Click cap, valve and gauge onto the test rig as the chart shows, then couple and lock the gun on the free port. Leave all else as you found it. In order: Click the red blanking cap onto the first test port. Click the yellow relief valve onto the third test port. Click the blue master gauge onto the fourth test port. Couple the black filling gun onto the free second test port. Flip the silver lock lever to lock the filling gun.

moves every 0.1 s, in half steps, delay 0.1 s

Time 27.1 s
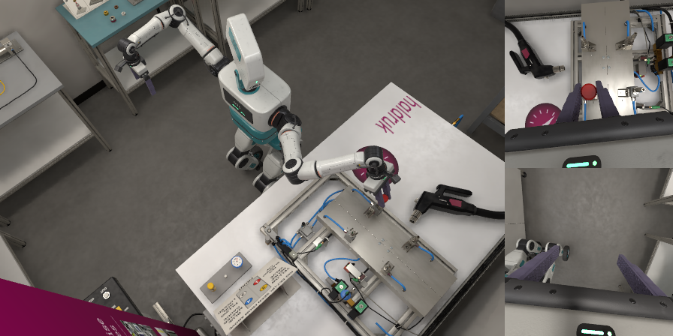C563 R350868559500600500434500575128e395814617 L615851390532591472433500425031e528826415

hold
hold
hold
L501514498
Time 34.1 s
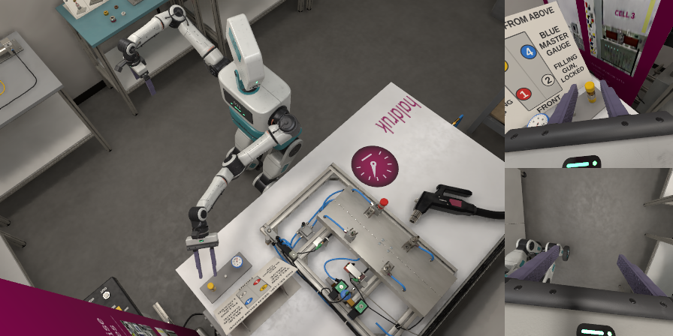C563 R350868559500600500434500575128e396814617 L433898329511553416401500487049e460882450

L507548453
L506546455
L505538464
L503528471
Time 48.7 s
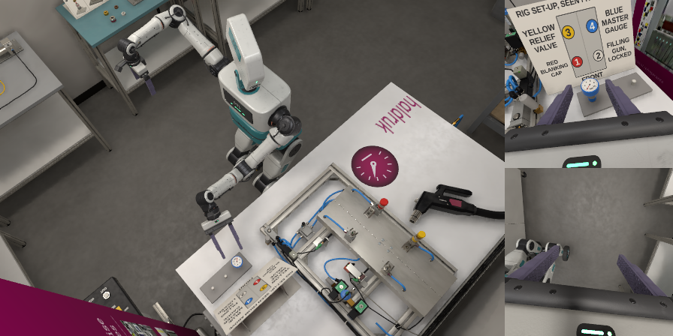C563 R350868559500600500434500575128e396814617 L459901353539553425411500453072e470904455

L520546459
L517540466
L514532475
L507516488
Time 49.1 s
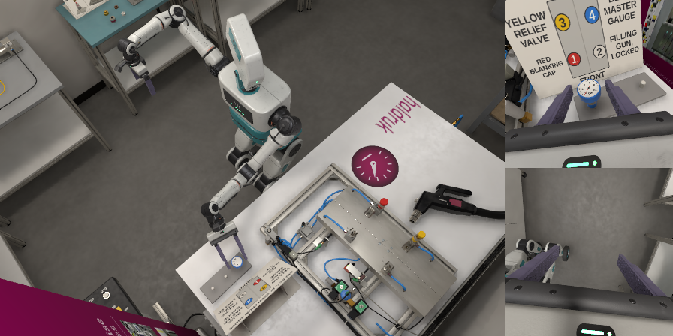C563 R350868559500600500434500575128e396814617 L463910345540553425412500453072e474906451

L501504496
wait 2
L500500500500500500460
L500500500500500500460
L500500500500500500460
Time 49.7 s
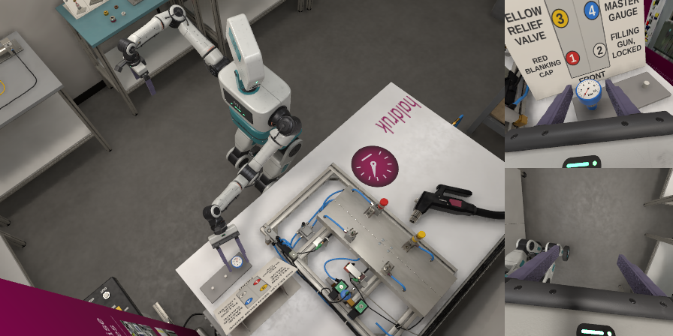C563 R350868559500600500434500575128e396814617 L464913342539553425411500453072e475907451

L500500500500500500460
L500500500500500500460
L500500500500500500490
L500496500500500500490
L500488500500500500490
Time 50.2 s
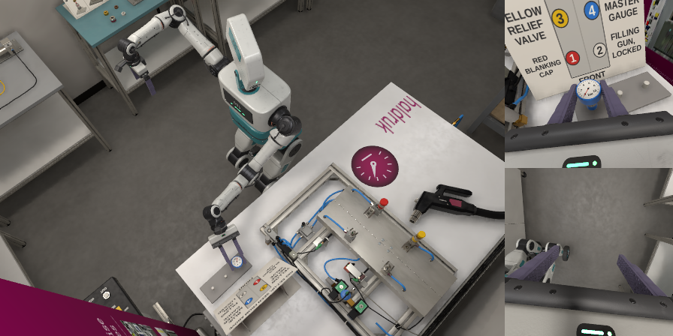C563 R350868559500600500434500575128e396814617 L464913342539553425411500454049e475907451

L500476500
L500464500
L511446500
L529428498500498500500e497480480
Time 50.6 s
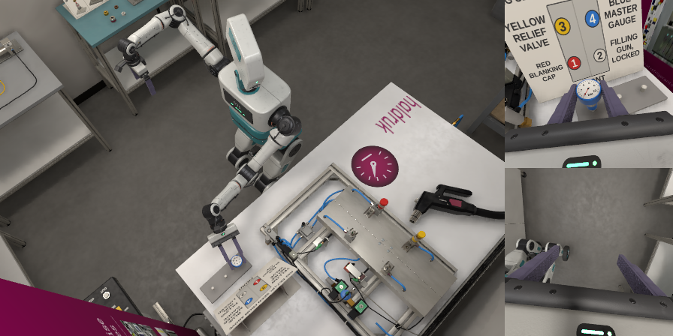C563 R350868559500600500434500575128e396814617 L464907342539553425411500454049e474905450

L555418497503494499500e503478471
L581422497503492499500
L598426497503492499500
L606430498503492499500
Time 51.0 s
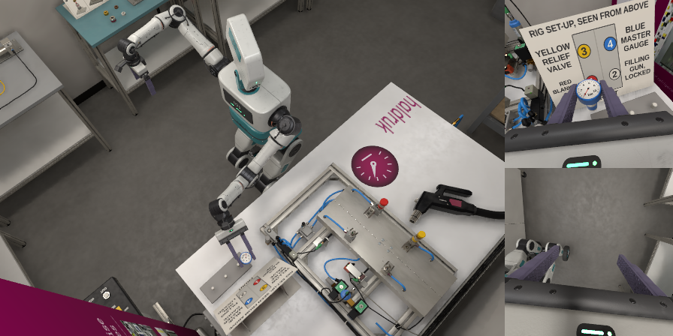C563 R350868559500600500434500575128e396814617 L478891342542555428413501450049e474901445

L608434497503490499500
L609440495503490499500
L612442494504492500500e531474452
L612444492503492499500e536472450
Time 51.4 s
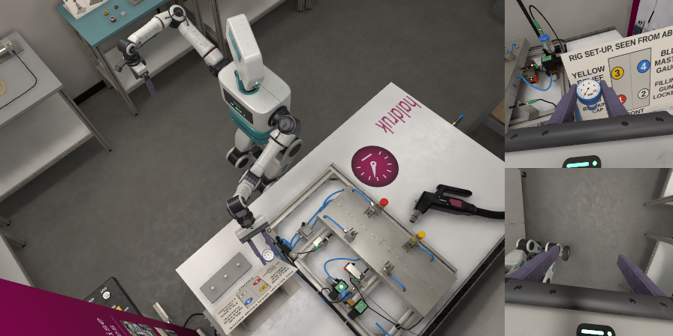C563 R350868559500600500434500575128e396814617 L499878341546556431416502445049e477896437

L615448491502492501500e538470452
L614454488500494500500
L615456484500494500500
L616462482500494500500
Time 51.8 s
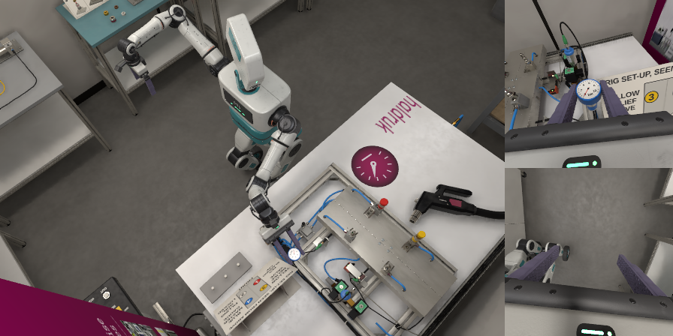C563 R350868559500600500434500575128e396814617 L528866338550558435419503441049e486889426

L619466481500494500500
L619470479498496499500e562472462
L619472479498496499500
L619476479
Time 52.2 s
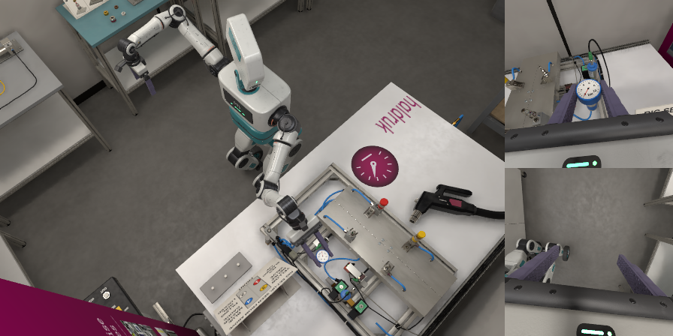C563 R350868559500600500434500575128e396814617 L554859334552558438422503438049e497882417

L619478479496498499500
L620480482494498498500
L622482485e571472482
L622482485496498499500e576470486
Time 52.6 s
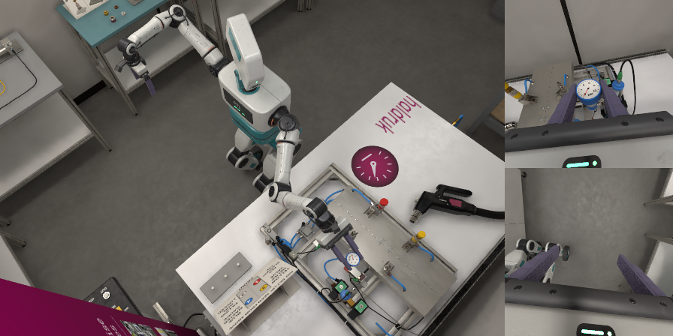C563 R350868559500600500434500575128e396814617 L581855330554557438423503436049e511874411

L621484486494498498500e575468490
L616486489494500498500e577470495
L604490491494500500500
L586492494494500500500
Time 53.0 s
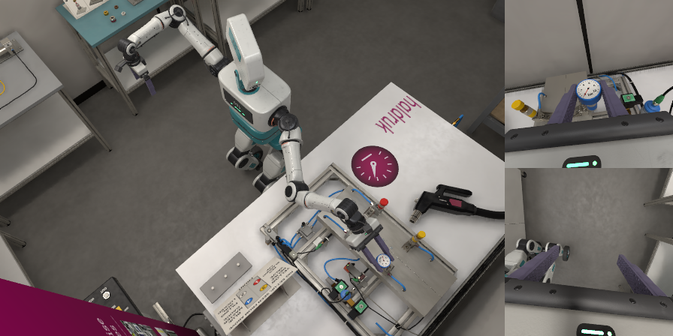C563 R350868559500600500434500575128e396814617 L608852328555555437424501435049e529867409

L555492496
L522494498
L501496498499500497500
hold
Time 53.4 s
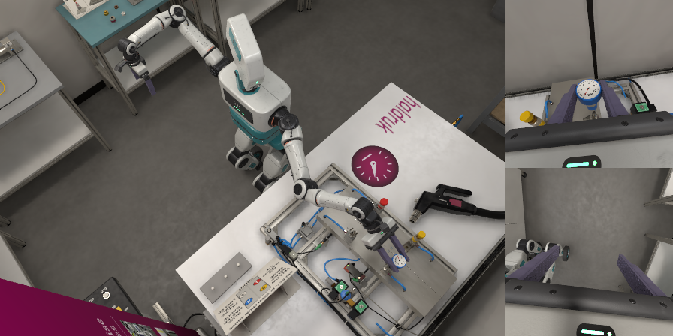C563 R350868559500600500434500575128e396814617 L618851327554554435424500435049e538862409

hold
hold
L497518501
L497536501
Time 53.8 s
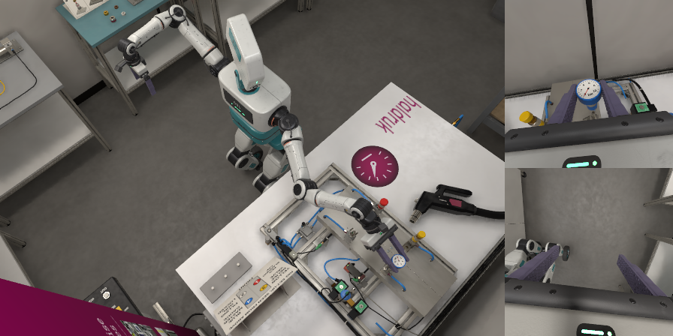C563 R350868559500600500434500575128e396814617 L618852327555553435424500435049e537863409

L499538502
L499532502
L499526502
L499524502
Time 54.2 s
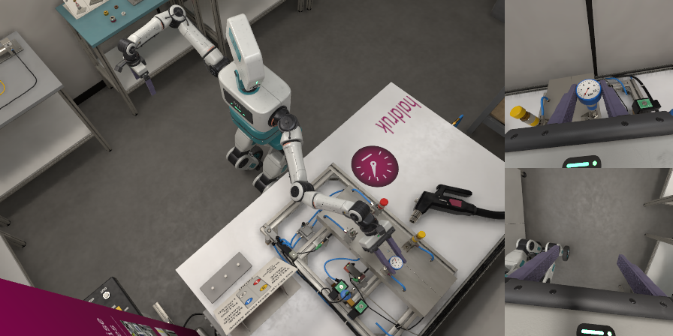C563 R350868559500600500434500575128e396814617 L618859327555553435424500436049e534868410

L499530502
L500534500
L500534500
L499534502
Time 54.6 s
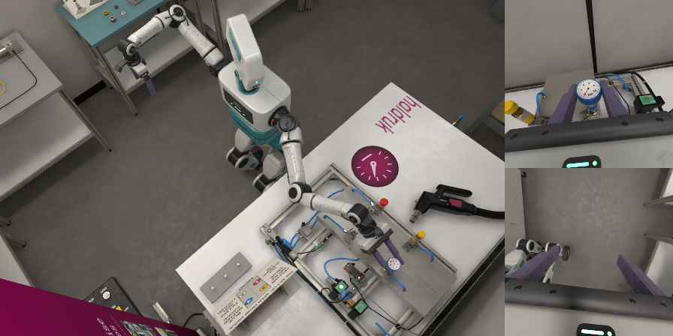C563 R350868559500600500434500575128e396814617 L617867327555553435424500436049e532873410

L500530500
L498524499
L497520501e503514503
Le506508502
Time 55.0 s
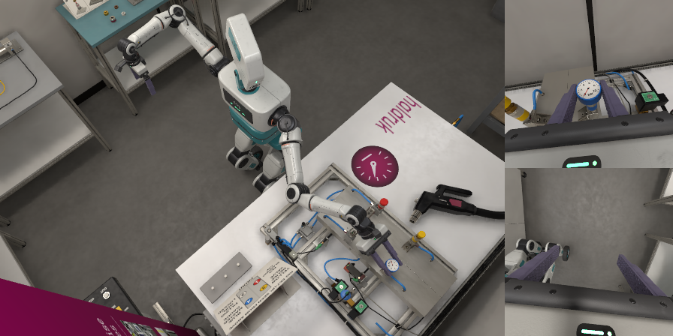C563 R350868560500600500434500575128e396814617 L617871327556551435424500435049e530876411

hold
hold
L498512499
L498504499
L500498500
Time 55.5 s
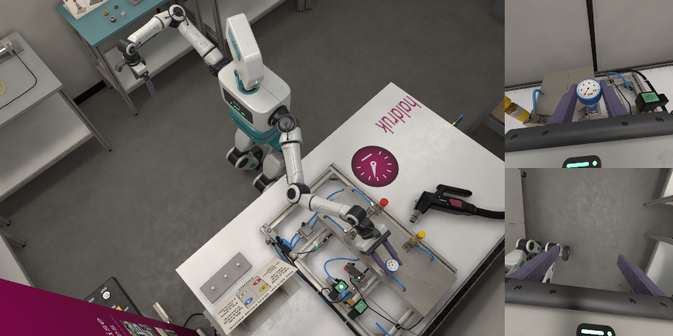C563 R350868560500600500434500575128e396814617 L617871327556551435424500435049e531877411

L499492502
hold
L499490502
hold
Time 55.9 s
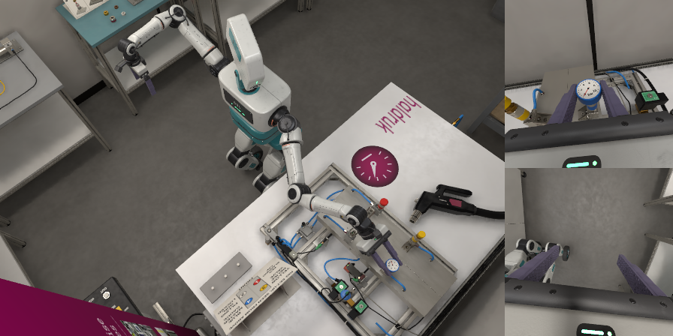C563 R350868559500600500434500575128e396814617 L617871327555553436424500435049e531876411

hold
L500494500500500500523
L499496502
L493490508
L485480518498502499500
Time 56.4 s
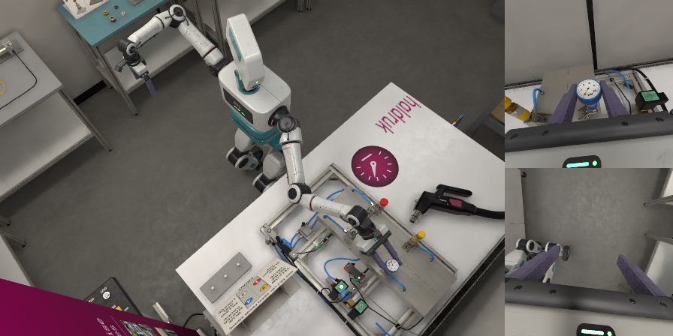C563 R350868559500600500434500575128e396814617 L617871327555554436424500435049e532876411

L472462534
L465456540
L475462531
L484464526
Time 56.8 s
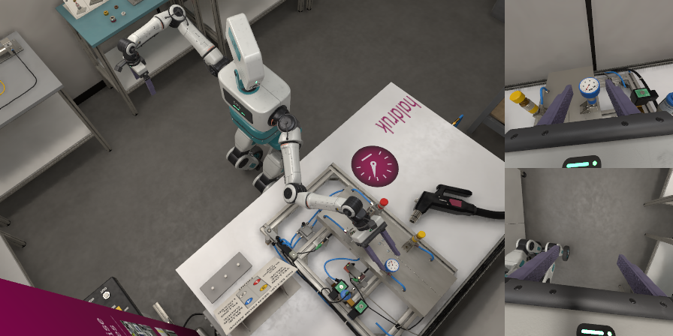C563 R350868559500600500434500575128e396814617 L612863334555552435423500436072e527876410

L486466525
L488470521
L492484510
L499496504
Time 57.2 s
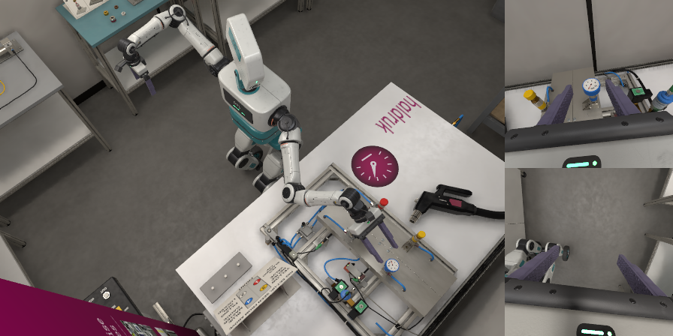C563 R350868559500600500434500575128e396814617 L609856339555553435423500436072e526873410

hold
hold
B499500500
B491500500
B476500500
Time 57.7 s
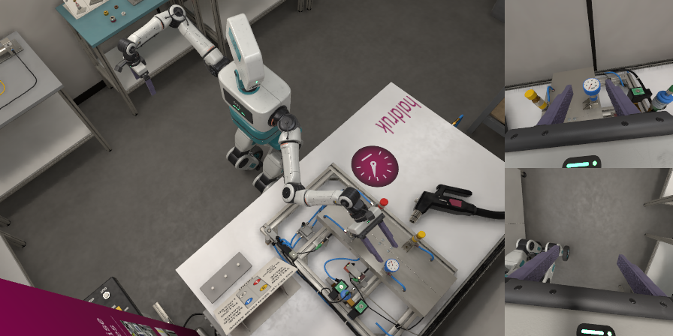C563 R350868559500600500434500575128e396814617 L609856339555553435423500436072e526872410

B461500500
B452500500
B451500500
B458500500
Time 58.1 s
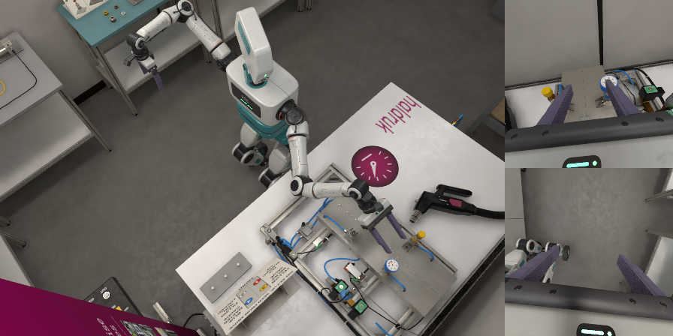C563 R361868569500600500434500575128e407814627 L621856349555553435424500436072e537872420

B471500500
B487500500
hold
hold
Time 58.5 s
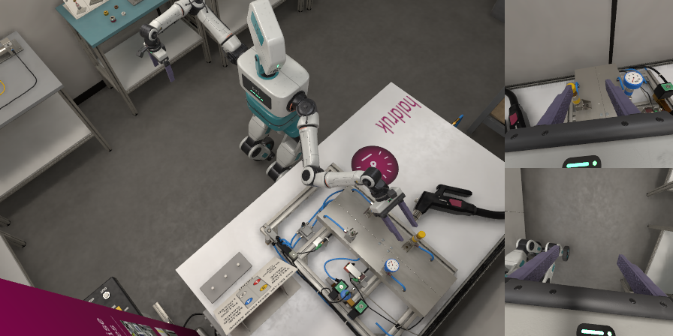C563 R372867579500600500434500575128e417814637 L631855358554553435423500436072e548872429

hold
hold
hold
hold
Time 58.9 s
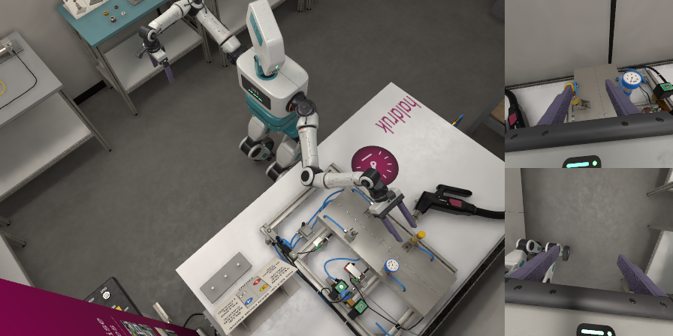C563 R371868578500600500434500575128e417814636 L630856357554553435423500436072e547872428

L531498508505496504470
L566494517507492509500
L595494526508490512500
L606496530510488512500
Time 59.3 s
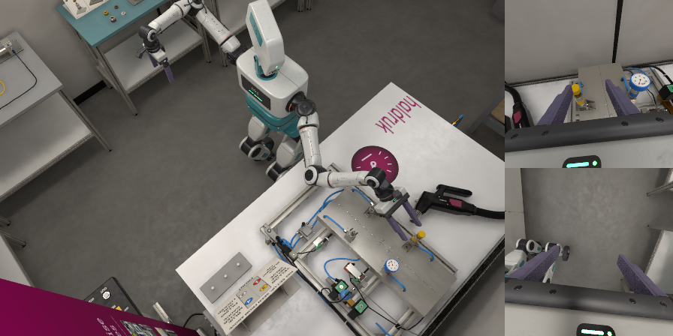C563 R371868578500600500434500575128e417814636 L637855359555557438425500433072e553868428

L612500537510488512500e602450520
L614508544508490512500
L614518550505490508500
L609524551504490506500
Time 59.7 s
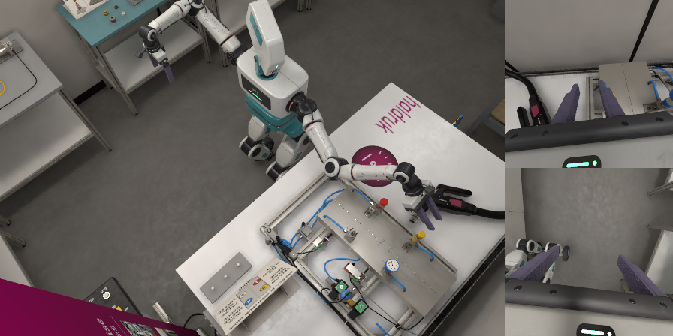C563 R371868578500600500434500575128e417814636 L661856367554567449432498427042e574856432

L604532553502490505500
L600540558500490504500
L597544561500490500500
L591548563498490499500
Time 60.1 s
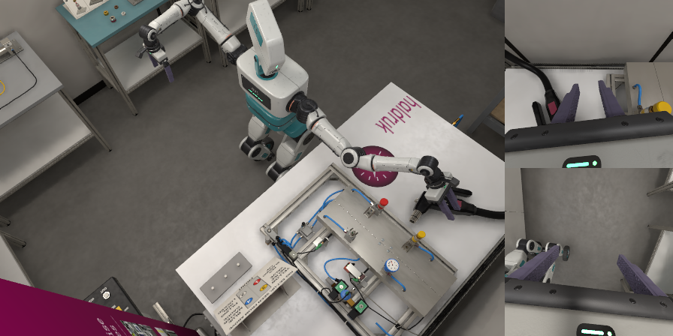C563 R371868578500600500434500575128e417814636 L684863380554571455438497422042e591853442

L587554563498490499500
L584558566499488497500
L579564569498488495500
L572568570496486494500
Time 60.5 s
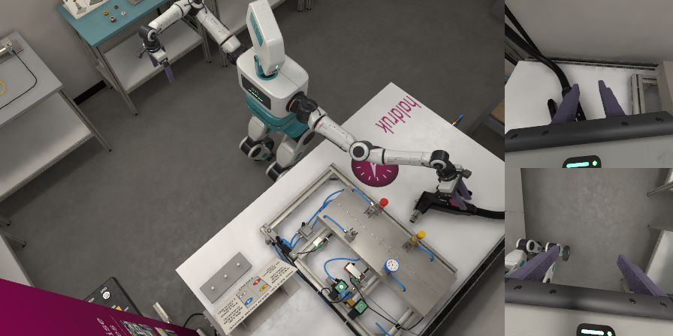C563 R371868578500600500434500575128e417814636 L704875394558570459444497417042e600855449

L564572574497482492500
L554576577497480490500
L540580575498478489500
L528580573501476487500
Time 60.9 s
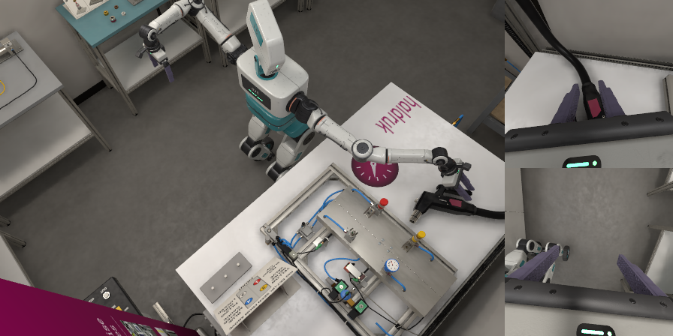C563 R371868578500600500434500575128e417814636 L718891411566565464454497411042e600857449

L516568564500478489500
L506554552501484492500
L499530530501490496500
hold
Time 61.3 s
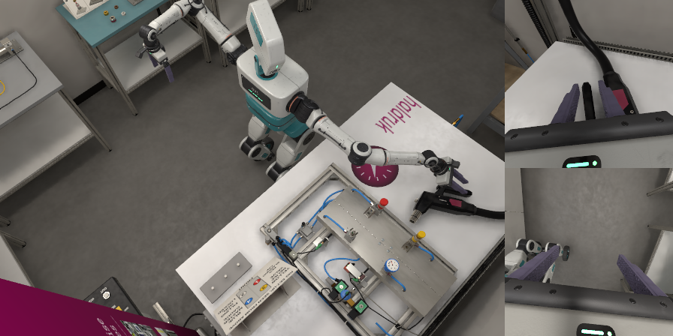C563 R371868578500600500434500575128e417814636 L722905423576560473467499406042e597856446

hold
hold
hold
hold
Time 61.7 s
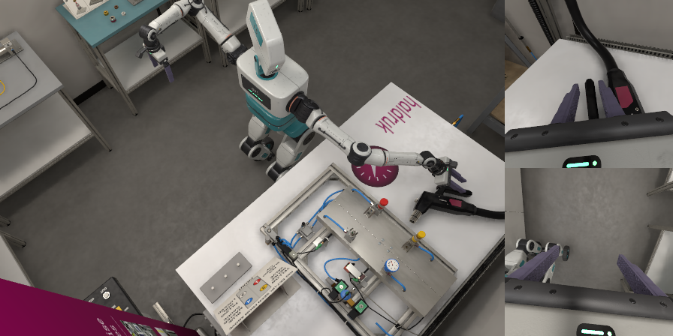C563 R371868578500600500434500575128e417814636 L722907426577559475470500405042e596855446

hold
L498500499
hold
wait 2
L507516498
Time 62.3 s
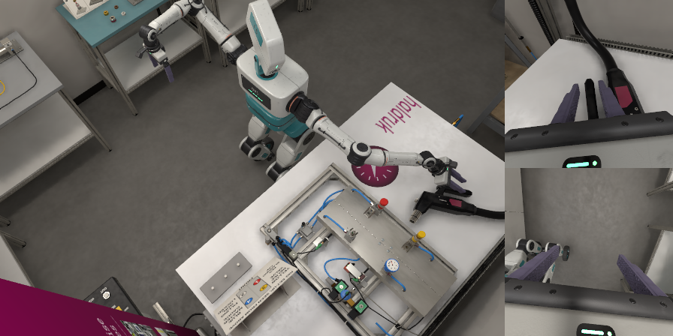C563 R371868578500600500434500575128e417814636 L722907425577559475470500405042e596855446

L512532496
L517546494
L520550493
L522554493
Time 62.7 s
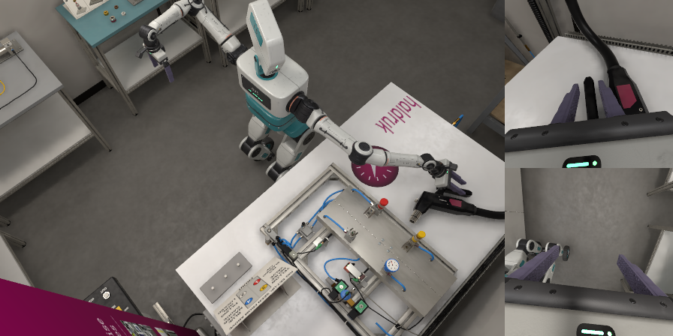C563 R371868578500600500434500575128e417814636 L724912425577559476470500405042e599858449

L522554493
L517546494
L515534495
L508518497
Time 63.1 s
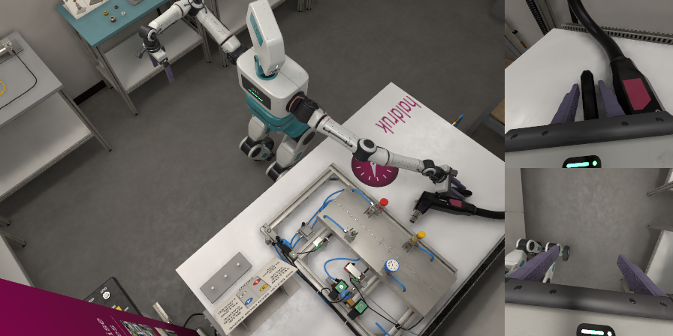C563 R371868578500600500434500575128e417814636 L729925423577559476470500405042e606867456

hold
hold
hold
L500500500500500500460
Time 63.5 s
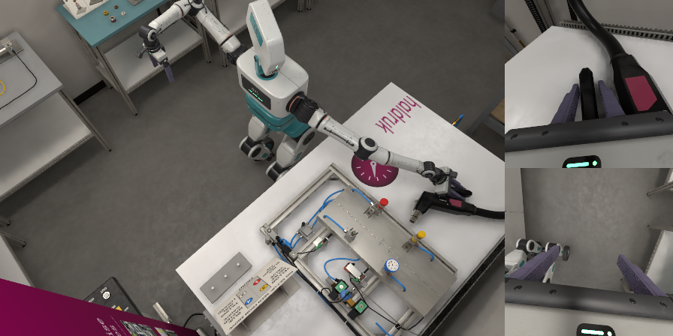C563 R371868578500600500434500575128e417814636 L730927423577559475470500405042e608869459

L500500500501500498460
L500500500501500498460
L500500500500500500500
hold
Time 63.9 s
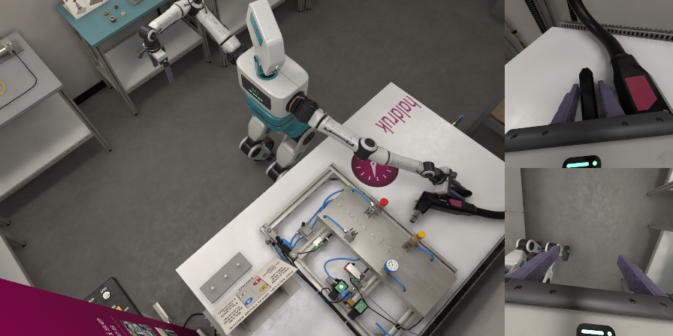C563 R371868578500600500434500575128e417814636 L730927423577558476470500405042e607869459

L500500500500500500473
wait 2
L498498499
L495484502508500501500
L487468506519502501500
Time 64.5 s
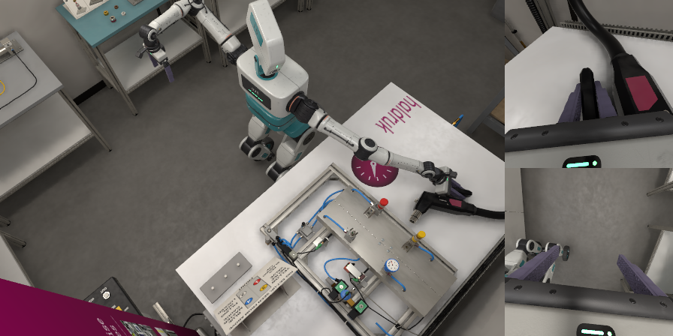C563 R371868578500600500434500575128e417814636 L730927423577559476470500405026e607869459

L479446509528504500500
L473428509532504500500
L467418513537506497500
L464408516538508495500
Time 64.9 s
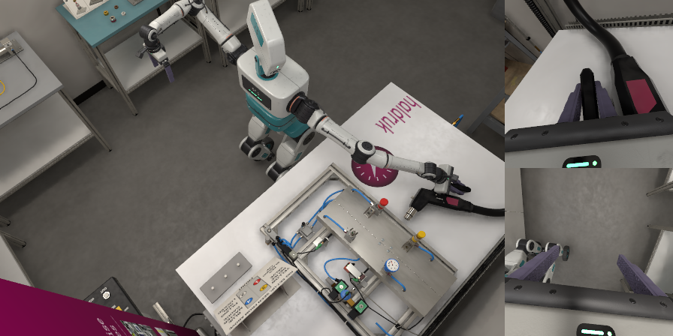C563 R371867578500600500434500575128e417814636 L725918427577563491469525408027e602862451

L463408518538508491500
L463410518538508489500
L468412518539508487500
L472412513538508485500
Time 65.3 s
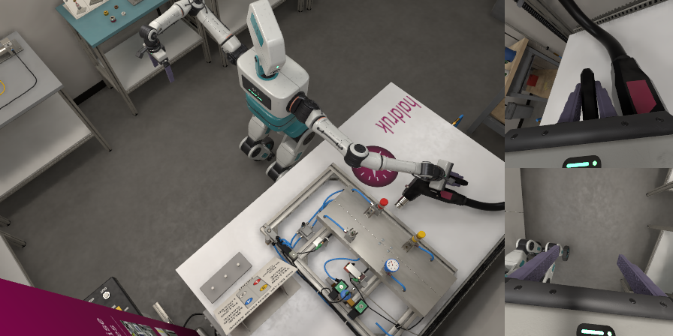C563 R371867578500600500434500575128e417814636 L718905432579562505466550420027e592851442

L473414509539510483500
L474414507539512481500
L475408510539512481500
L477404510542514480500
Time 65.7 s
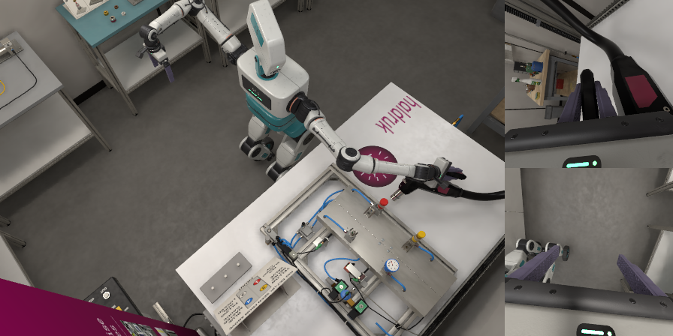C563 R371867578500600500434500575128e417814636 L711890436583551520467576444026e582847437

L474392507540514479500
L473382504541514477500
L472374500542516473500
L471368497541518471500
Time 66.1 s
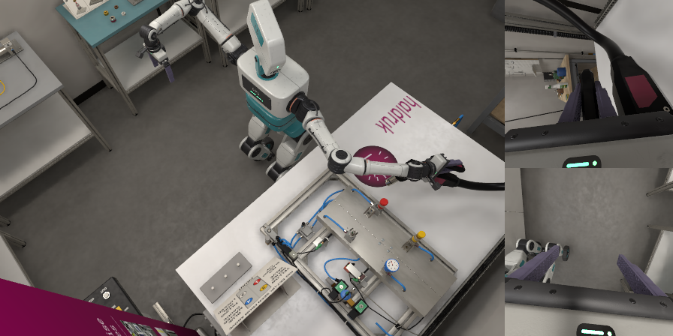C563 R371867578500600500434500575128e417814636 L705876439587541527468589469026e572845433

L470360489536520467500
L467352481533520464500
L463350469530520462500
L461352457523520462500
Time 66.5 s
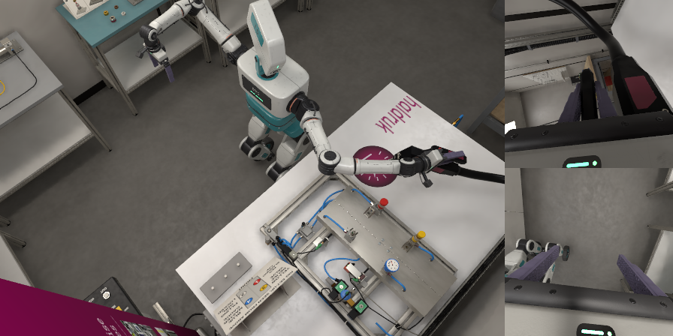C563 R371867578500600500434500575128e417814636 L699855439593524528476597497027e561841430

L460358444515520461500
L458360430509522459500
L453366422505524459500
L446370417503524458500
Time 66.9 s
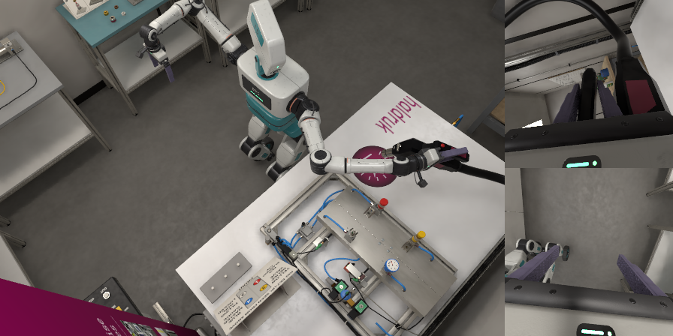C563 R371867578500600500434500575128e417814636 L691833432597511524487599510037e552838430

L441376413499526459500
L437380407498528456500
L435382402496530454500
L434386399493532450500
